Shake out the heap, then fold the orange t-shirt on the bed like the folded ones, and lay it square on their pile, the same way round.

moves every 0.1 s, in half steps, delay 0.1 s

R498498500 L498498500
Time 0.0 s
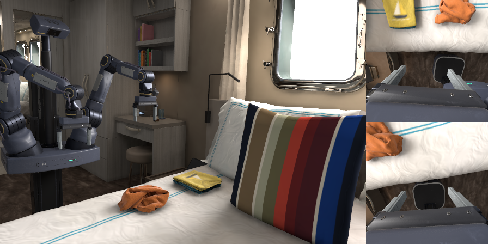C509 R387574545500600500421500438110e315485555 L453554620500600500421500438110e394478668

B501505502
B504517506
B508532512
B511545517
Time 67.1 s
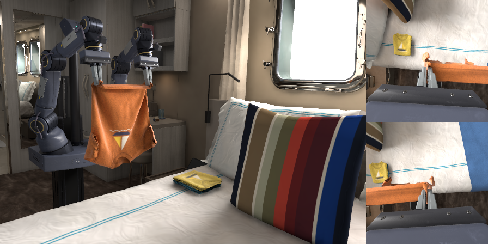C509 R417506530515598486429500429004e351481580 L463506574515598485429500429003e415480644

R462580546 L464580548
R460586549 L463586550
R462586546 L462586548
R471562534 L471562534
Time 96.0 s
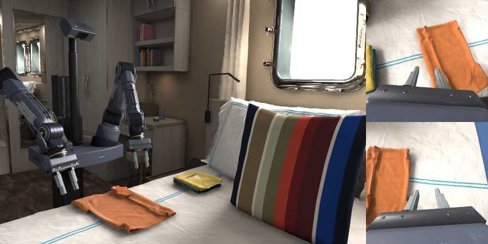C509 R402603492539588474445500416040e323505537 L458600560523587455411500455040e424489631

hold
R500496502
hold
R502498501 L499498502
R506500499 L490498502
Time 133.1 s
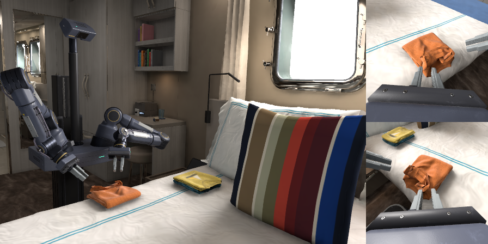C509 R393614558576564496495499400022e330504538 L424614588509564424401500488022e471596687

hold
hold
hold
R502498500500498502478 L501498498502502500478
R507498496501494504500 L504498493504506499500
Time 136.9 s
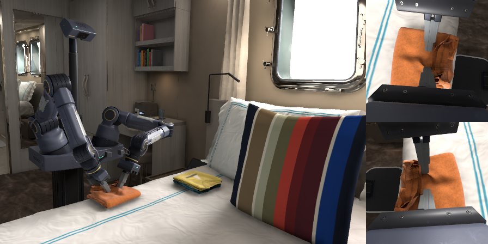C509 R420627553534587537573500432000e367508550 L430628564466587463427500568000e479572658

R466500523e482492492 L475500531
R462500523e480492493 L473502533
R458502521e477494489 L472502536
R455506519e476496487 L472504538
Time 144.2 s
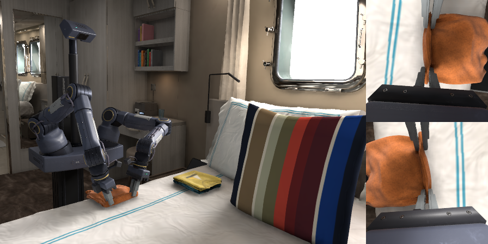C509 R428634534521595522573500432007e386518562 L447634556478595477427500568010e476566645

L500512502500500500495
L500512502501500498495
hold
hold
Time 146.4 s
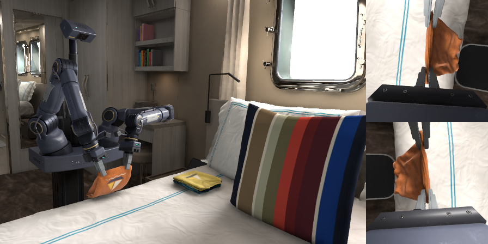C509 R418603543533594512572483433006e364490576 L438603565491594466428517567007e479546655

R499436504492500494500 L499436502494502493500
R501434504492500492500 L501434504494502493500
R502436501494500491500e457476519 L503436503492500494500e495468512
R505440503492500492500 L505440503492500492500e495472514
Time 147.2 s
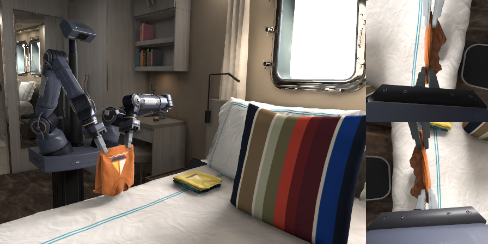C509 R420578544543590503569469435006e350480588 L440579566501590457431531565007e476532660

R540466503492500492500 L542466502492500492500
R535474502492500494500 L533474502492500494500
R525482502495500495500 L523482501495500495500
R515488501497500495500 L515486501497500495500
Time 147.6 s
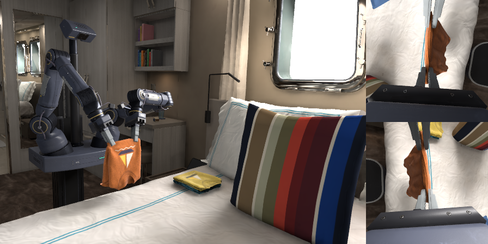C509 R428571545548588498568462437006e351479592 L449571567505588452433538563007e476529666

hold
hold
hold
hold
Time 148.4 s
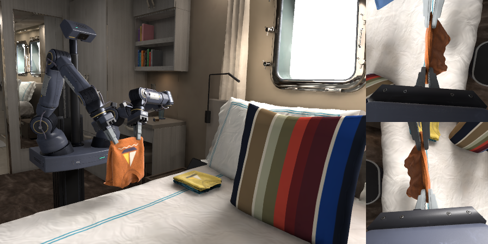C509 R431570545550587497567460437006e353479594 L451570567507587451434541563007e477529668

B500555500
B500560499
B500561499
B500559499
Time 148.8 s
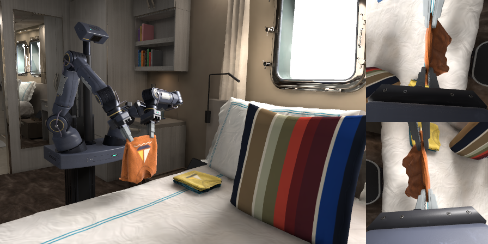C509 R447570561549587497567460438006e368479608 L467570582507587451433541563007e493529683

B500552500
B500541500
B500528500
hold
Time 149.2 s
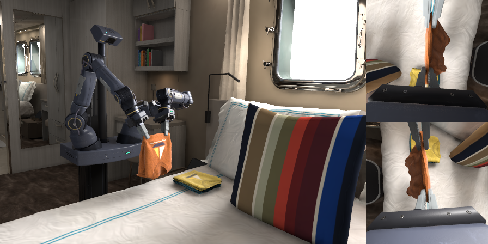C509 R463570576549587496567460437006e383479623 L483570597507587451433541563007e508529697

hold
hold
hold
hold
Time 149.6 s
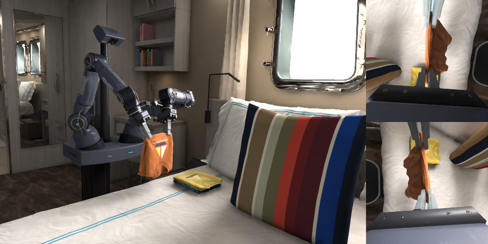C509 R464570577550587497566460437006e385479625 L484570599507587451434541563007e510528699

hold
hold
hold
hold
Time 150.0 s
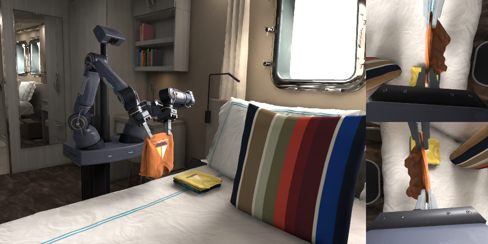C509 R465570577549587496567460437006e385479625 L485570599507587451434541563007e510529699

hold
hold
hold
hold
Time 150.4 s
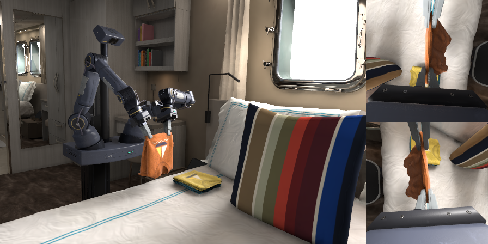C509 R465570577549587496567460437006e385479625 L485570599507587451434541563007e510529699

hold
hold
hold
hold
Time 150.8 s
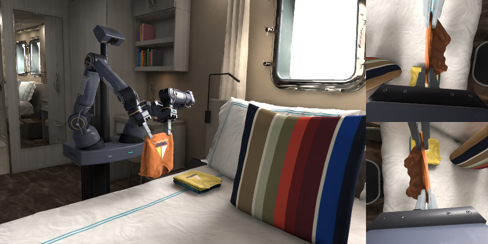C509 R465570577549587496567460437006e385479625 L485570599507587451434541563007e510529699

hold
R502498500 L504498499
R509498496 L509498496498500499500
R520498491497500497500 L520498491497500497500
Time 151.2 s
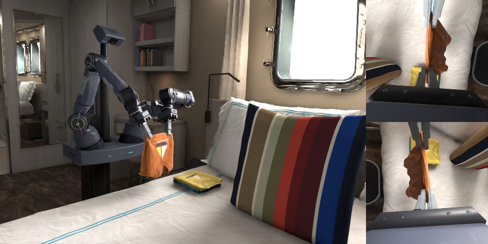C509 R465570577549587496567460437006e385479625 L486570599507587451434541563007e510529699

R530498487 L530498487497500497500
R541498482495500495500 L541498482495500495500
R553498479494500493500 L553498479494500493500e506518499
R560498477492502492500 L561498479494500493500
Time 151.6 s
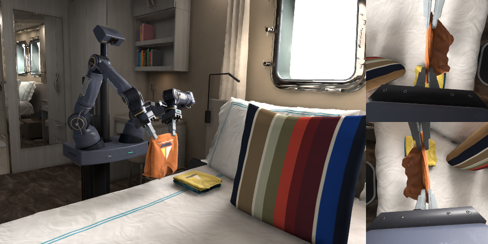C509 R471570575551586495566457438006e390481624 L491570596509586449434544562007e511530699

R565498478492502492500 L565498478492500494500
R565498480492500492500 L567498480492500492500
R566498482491500490500 L566498482492502492500e506520501
R564498483491502490500 L564496484492500492500e507520502
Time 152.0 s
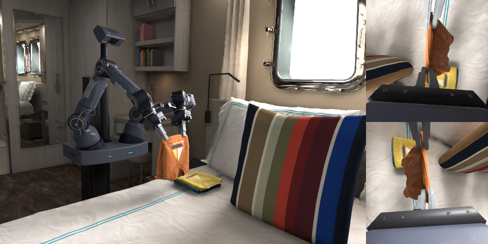C509 R486570570555583490563450440006e400486623 L506570591513582445437550560007e512533700

R565498486492502492500 L567498486492500492500e506520501
R563498489492500492500 L565498488491500490500e506520499
R563498489491500490500 L563498489491500490500
R564498493491500490500 L564498493492500492500
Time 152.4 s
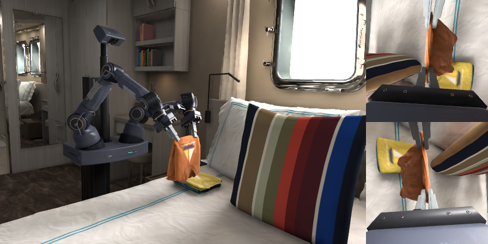C509 R500570567560579485560444443006e408492622 L520570588517578440440557557007e513537700

R567498496491500490500 L567496496492500492500
R566498502492500492500 L568498502491500490500
R567500504491500490500 L569498504491500490500e506524507
R570500508491500490500 L570500508491498490500e506528509
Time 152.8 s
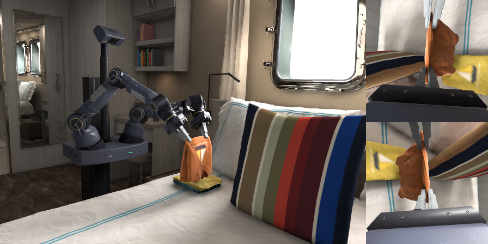C509 R512570566564575481557438446006e416499622 L533570587521574437444562554007e514540701

R569502506491500490500 L570502508489498490500
R567500504491500490500 L567502506489500490500
R564502501491500490500 L564502503491500490500
R561504496491500490500 L561504498491500490500
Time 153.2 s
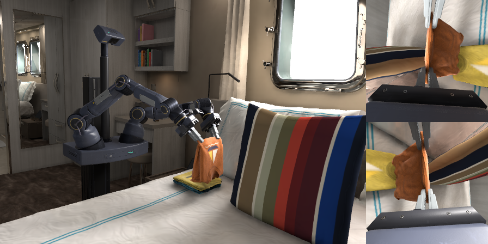C509 R529571567569569477552431450006e425508624 L549571589526568432448570549007e515545703

R554506493491500490500 L556508493492500492500
R543510492491500490500 L545510491492500492500
R533510490494500491500 L533510490494500493500e501526487
R520508491495500495500 L521508493497498495500e501522487
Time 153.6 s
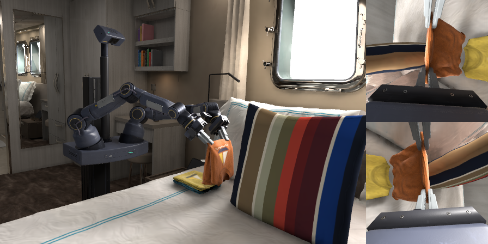C509 R539573566573563473548425454006e431518623 L560573587530563428452575546007e516550702

R511504493 L513504493497498497500
R503500497
R500500500500500498500
hold
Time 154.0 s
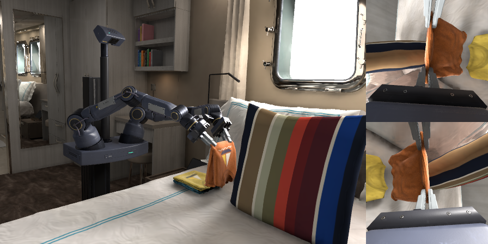C509 R542574565574562472547424455006e433522622 L563574586531561427453576544007e516552700

hold
hold
hold
R496496499
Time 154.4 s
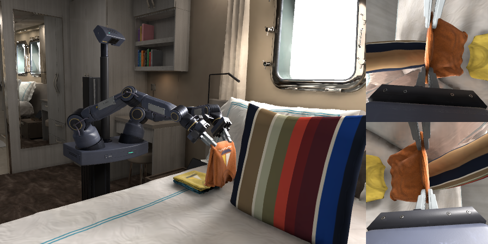C509 R542574565574561472547424455006e433522622 L563574586531561427453576544007e516552700

R494496499 L496496499
hold
hold
hold
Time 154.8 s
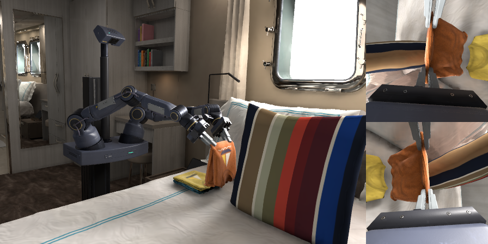C509 R542574565574561472547424455006e433522622 L562574586531561427453576544007e516552700

hold
R498500500 L498500500
R498506500 L499504502
R499514502 L501512504
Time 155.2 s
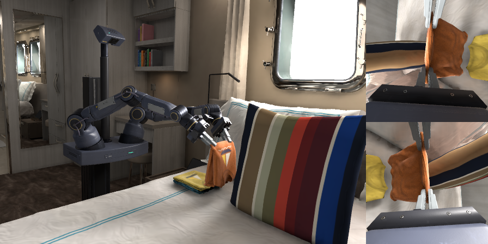C509 R542574565574561472547424455006e433522622 L563574586531561427453576544007e516552700

R499520502 L501520504
R499524504e504510493 L499526504
R497528505 L497530505
R492528508 L492528510
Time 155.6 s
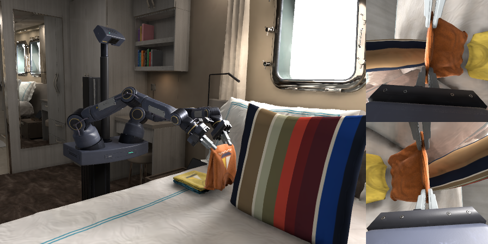C509 R542578565574561472547424455006e434523621 L563578587531561428453576544007e516554701

R485526514 L485524516
R473518523 L473518525498500499500
R462516532498500499500 L465516533497500497500e501514545
R459516537497500497500 L459514535
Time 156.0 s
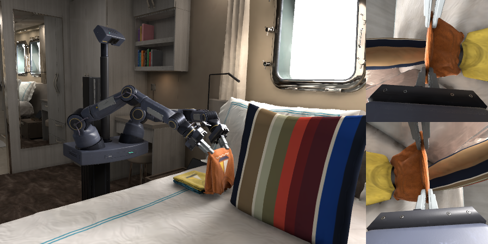C509 R539584569574561472546423456006e433521622 L560585591532561427453577544007e516556706

R461520534 L461518534
R464524531498500499500 L464524531498502499500
R468524528498500499500 L468524528497502497500
R467528526497500497500 L468528528497500497500
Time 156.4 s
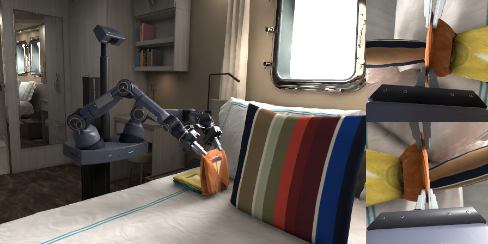C509 R532589576575559471545422457006e428512622 L552589597532559426455578543007e516558716

R467528524e486494466 L469526526e493520532
R467530526497500497500e485498463 L469530526498500499500e493528532
R472530527e487502462 L471530525497500497500e493528531
R471532525497500497500e490506459 L471530525497500497500e491526531
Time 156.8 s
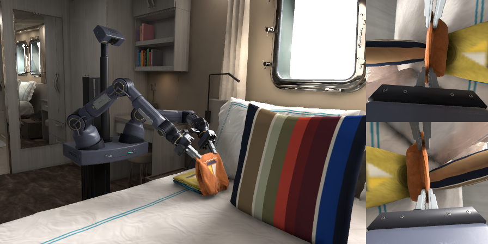C509 R526595582576557470544420458006e424510615 L547595603533557425456580541007e514561723

R469532526497500497500e494510466 L469532526497500497500e489530531
R471530525497500497500 L470532528497500497500e488536528
R471530525497500497500 L469532526497500497500
R469532526497500497500 L471532525497500497500
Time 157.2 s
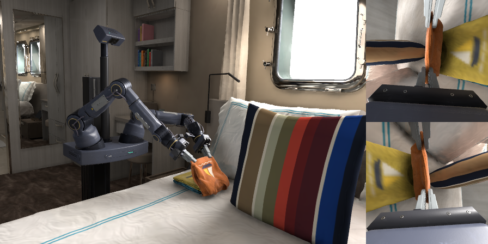C509 R520602587577555469542419460006e422511608 L541602608535555424458582540007e512567730

R470530528497500497500 L471532525497500497500
R471530525497500497500 L471530525497500497500
R471532525497500495500 L471530525497500495500
R471532525495500495500 L471532525495500495500
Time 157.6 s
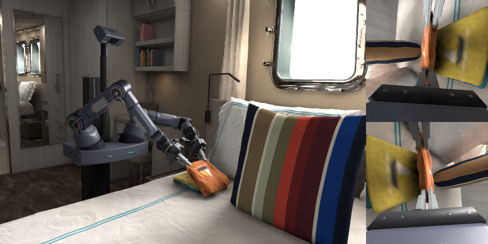C509 R515609592578553468540417462006e423514605 L535609614536553423460583538007e509575736

R471532525495500495500 L471532525
R471530525 L471528525497500497500
R471530524497500497500 L471526524497500497500
R474526521497500497500 L475526523497500497500e469544524
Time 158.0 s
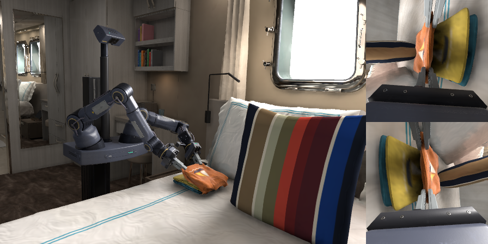C509 R510615597580550466538415464006e425518603 L531615618537550422462585536007e503584742

R478522518 L478522520e472536521
R481518517500500498500 L481518517
R485512514 L484512512500500498500
R490508509498500499500 L490508509
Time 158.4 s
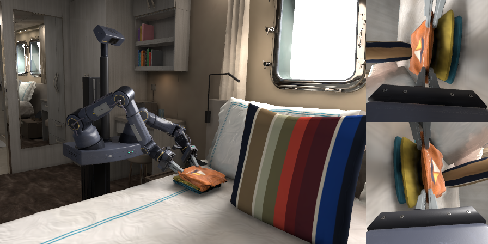C509 R505620601581548466537414465006e427522604 L526620623538548421463586535007e498592747

R493504504 L493504506
R496502501 L497502503
hold
hold
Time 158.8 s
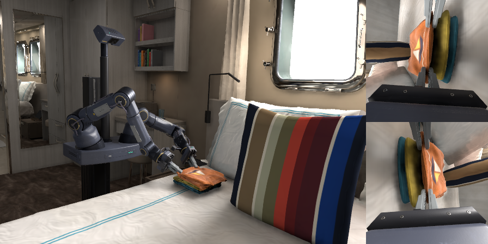C509 R504621602581548465536413466006e428523604 L525621624538548421464586535007e496593748

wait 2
R495498503 L495498503
R491500506 L491500506
R488500509e502498510 L490500509
R488502511 L488500511
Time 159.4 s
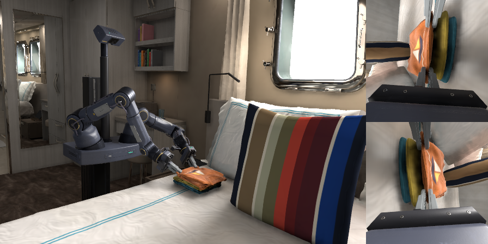C509 R504621603581548465536413466006e428523604 L524621624538548421463586535007e496594749

R486502512 L486500512
R486502512 L486502512
R488500509 L490502509
R492500508 L492500508
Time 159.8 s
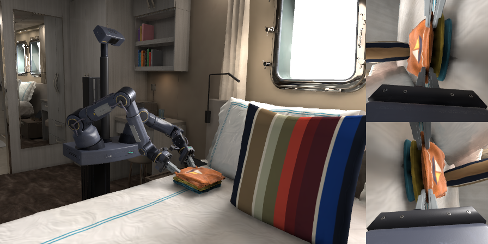C509 R501622605581548465536413466006e428523606 L522622627538548421463586535007e494595751

hold
R496500501
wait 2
L496498501
R498498500500500500518 L496498501500500500517
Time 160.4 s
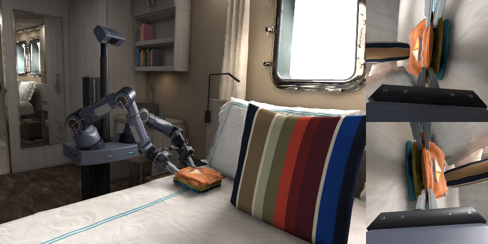C509 R501622606581548465536413466006e429523606 L521622627538548421464586535007e493595752

hold
R498496500
R496494501 L498496500
R495500503 L497496503
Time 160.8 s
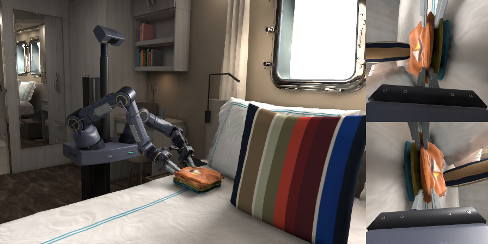C509 R501621606581547465536413466023e428522606 L521622627538548421463586535007e493595752

R491500506 L493494506
R486498512 L488494511
R478496518 L479492517
R473492523 L472490521
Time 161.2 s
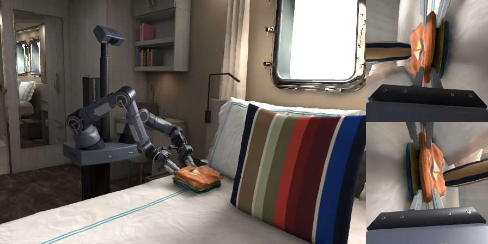C509 R499621607581548465536413466024e428522606 L520621629538548421463586535024e492594753

R470486528502500501500 L469486526502500501500
R472482527505500505500 L469484526503500503500
R479486517 L479488517503500503500
R491494506502500501500 L489494507
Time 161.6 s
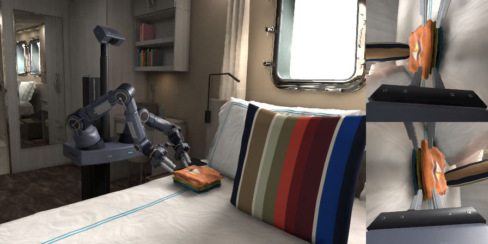C509 R494619612580550466538415464024e427519608 L515619634538549422462585536024e489593758

R498500500
hold
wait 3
R500498500
hold
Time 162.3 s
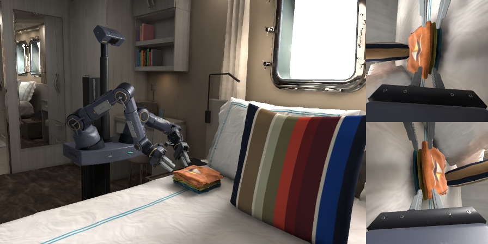C509 R493619613580551467538415463024e427518608 L514619635537550422462585536024e489592758

hold
hold
R493492498502500501540 L499490504502500501540
R489482497505500505540 L500480508505500505540
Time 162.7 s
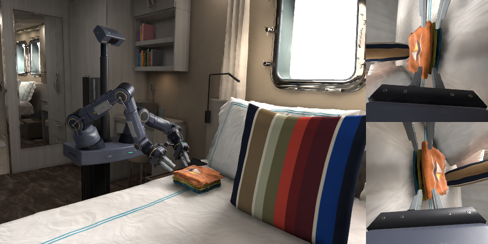C509 R493619613580551467538415463024e427518608 L514619635537550422462585536024e489592758

R484466494509500510540e472452488 L501466514509500510540
R480454493513500513540e458436488 L505454519514502515540
R474446488516500517540 L512446524516502517540
R473450484517500521540 L514450523519500518540
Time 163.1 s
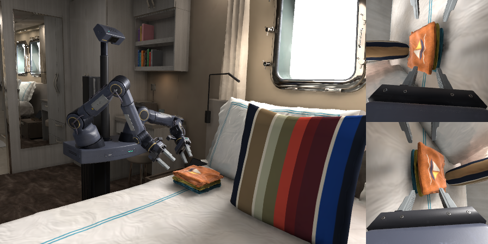C509 R490611612576559471545421457068e421509606 L515611638532559426455578543055e494577759

R475448481517500521534 L515448519521500518540
R478450478517502521500 L518448514521498518533e512382483
R479454474518502522500 L523450511521498518500
R485458473518502522500 L523454511519498518500
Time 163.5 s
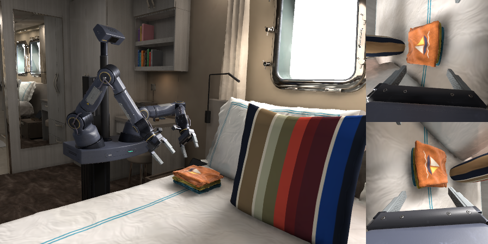C509 R486602608566572478555435448110e408495607 L519601642525572436446565553110e498549757

R490466478514500517500 L518462506516500515500
R500470484511500510500 L513472503513500511500
R500476484508500508500 L513480501510500508500
R497476480506502509500 L513480501510498508500
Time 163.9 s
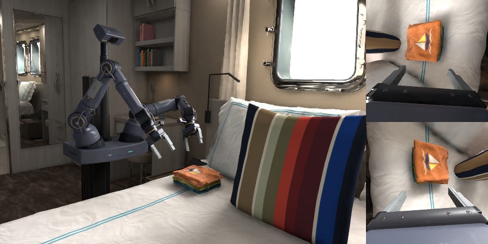C509 R485595603557581486561446442110e405487628 L523595643518581444440554559110e499538753

R495476472507502513500 L516478498511498510500
R497470464511504518500 L526470496515498513500
R500468457513504521500 L534468494520498514500
R501470454513502521500 L535468492520498516500
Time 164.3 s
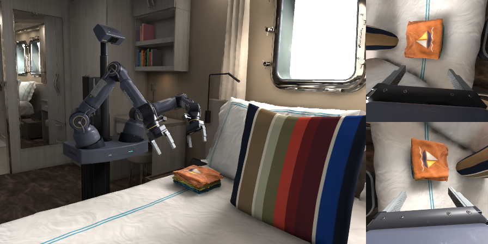C509 R485590599551586490565455439110e409490643 L527591643513586450436546562110e502535748

R499478461512502516500 L527476491515498513500
R500486473507502511500 L517482494510498508500
R499490488504502507500 L507490496507498502500
hold
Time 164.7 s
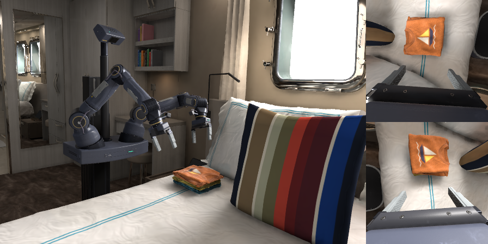C509 R485585591539592496569468434110e414494642 L533585641505592461431531566110e505532739

R498498499500500500500 L500496500500500500500
hold
L498498500
R501500496502500500460
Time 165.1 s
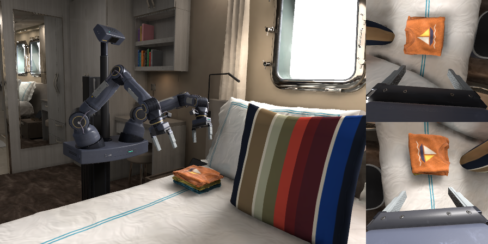C509 R485585590538592497569469434110e415494642 L534585641505592462431531566110e506531737

R506502490503498497460
R514508482505498497460
R522516472509498496500
R532524463513496493500
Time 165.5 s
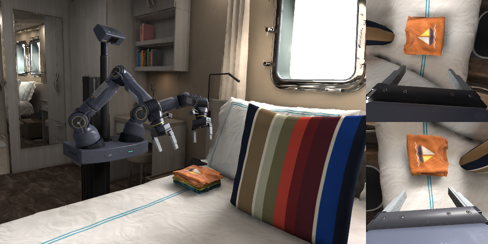C509 R488587588539592500569470434107e416495639 L534585641505592462431531566110e506532737

R538530454515496492460
R538534454515496492460
R537536458513496493460
R535540459513496493460
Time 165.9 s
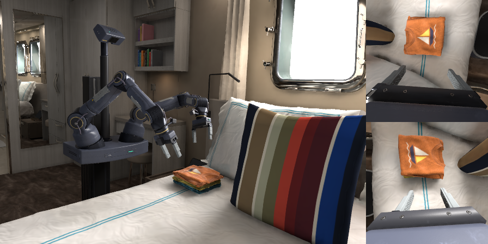C509 R496593579543590510570474433066e422503626 L534585641505592462431531566110e506532737

R532542461511496493464
R528544462509498494500
R525544469
R524548472503500497500
